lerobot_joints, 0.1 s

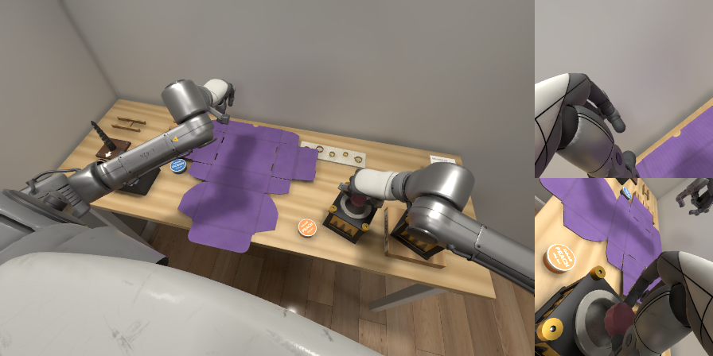R joints 39 48 -65 126 42 -54 -5, 514 -63 928, 27 -3 -96, 11 99 0, 21, tips 15 25 122, 17 76 124, 7 48 68, -11 46 61. L joints 9 50 -22 121 9 -65 50, 616 381 993, 31 8 -95, -95 -7 -31, 14, tips 16 -29 122, 18 -72 124, 6 -47 80, -11 -44 71. Torso joints 824. Base. Head 24 56. Camera 120 30 1510, 51 22 -83, 40 -92 0
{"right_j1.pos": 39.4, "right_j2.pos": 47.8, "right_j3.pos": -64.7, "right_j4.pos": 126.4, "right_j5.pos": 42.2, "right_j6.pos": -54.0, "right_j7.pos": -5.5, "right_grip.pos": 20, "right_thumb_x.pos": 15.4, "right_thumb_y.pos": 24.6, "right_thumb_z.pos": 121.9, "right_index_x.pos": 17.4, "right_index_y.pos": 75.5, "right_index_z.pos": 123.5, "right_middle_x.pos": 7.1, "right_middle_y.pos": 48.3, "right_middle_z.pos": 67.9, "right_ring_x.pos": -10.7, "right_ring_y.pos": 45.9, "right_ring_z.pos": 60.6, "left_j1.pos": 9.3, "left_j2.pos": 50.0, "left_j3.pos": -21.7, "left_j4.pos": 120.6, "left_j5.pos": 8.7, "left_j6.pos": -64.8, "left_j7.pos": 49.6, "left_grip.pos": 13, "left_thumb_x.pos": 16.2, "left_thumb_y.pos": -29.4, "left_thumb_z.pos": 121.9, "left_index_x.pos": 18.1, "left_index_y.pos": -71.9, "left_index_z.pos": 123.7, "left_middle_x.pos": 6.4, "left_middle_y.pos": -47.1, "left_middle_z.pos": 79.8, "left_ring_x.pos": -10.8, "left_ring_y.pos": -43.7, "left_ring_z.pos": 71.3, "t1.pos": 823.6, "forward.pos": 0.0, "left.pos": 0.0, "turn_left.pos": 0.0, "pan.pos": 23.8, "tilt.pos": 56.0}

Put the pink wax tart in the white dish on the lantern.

{"right_j1.pos": 38.6, "right_j2.pos": 47.4, "right_j3.pos": -65.3, "right_j4.pos": 126.0, "right_j5.pos": 41.4, "right_j6.pos": -53.9, "right_j7.pos": -5.5, "right_grip.pos": 6, "right_thumb_x.pos": 15.4, "right_thumb_y.pos": 30.2, "right_thumb_z.pos": 120.7, "right_index_x.pos": 18.2, "right_index_y.pos": 69.8, "right_index_z.pos": 122.1, "right_middle_x.pos": 7.1, "right_middle_y.pos": 48.3, "right_middle_z.pos": 67.8, "right_ring_x.pos": -10.6, "right_ring_y.pos": 45.2, "right_ring_z.pos": 61.0, "left_j1.pos": 9.3, "left_j2.pos": 49.9, "left_j3.pos": -21.7, "left_j4.pos": 120.6, "left_j5.pos": 8.7, "left_j6.pos": -64.8, "left_j7.pos": 49.6, "left_grip.pos": 13, "left_thumb_x.pos": 16.3, "left_thumb_y.pos": -29.4, "left_thumb_z.pos": 121.9, "left_index_x.pos": 18.0, "left_index_y.pos": -71.8, "left_index_z.pos": 123.7, "left_middle_x.pos": 6.3, "left_middle_y.pos": -47.1, "left_middle_z.pos": 79.9, "left_ring_x.pos": -10.8, "left_ring_y.pos": -43.9, "left_ring_z.pos": 71.7, "t1.pos": 823.5, "forward.pos": 0.1, "left.pos": -0.1, "turn_left.pos": 0.0, "pan.pos": 23.7, "tilt.pos": 56.0}
